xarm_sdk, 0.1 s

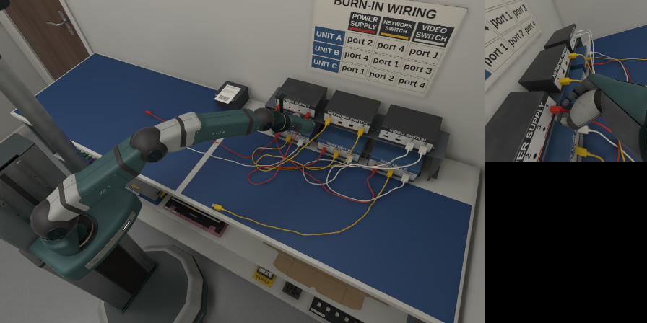R 499 746 1019, -17 85 -50, 95 1 -31, 9, tips 15 30 124, 15 65 125, 7 43 69. Base. Camera 775 -39 1819, -38 49 -78, 86 50 -10
arm.set_servo_cartesian([498.5, 745.6, 1018.8, -148.2, -54.3, 63.6])
arm.set_gripper_position(78)
arm.move_thumb(15.0, 30.2, 123.9)
arm.move_index(15.2, 64.7, 124.9)
arm.move_middle(6.8, 43.3, 68.8)
base.move(0.0, 0.0, 0.0)

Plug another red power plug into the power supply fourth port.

arm.set_servo_cartesian([498.1, 737.5, 1016.5, -146.2, -53.7, 60.9])
arm.set_gripper_position(73)
arm.move_thumb(15.2, 30.4, 123.9)
arm.move_index(15.3, 63.0, 125.8)
arm.move_middle(6.3, 42.8, 70.3)
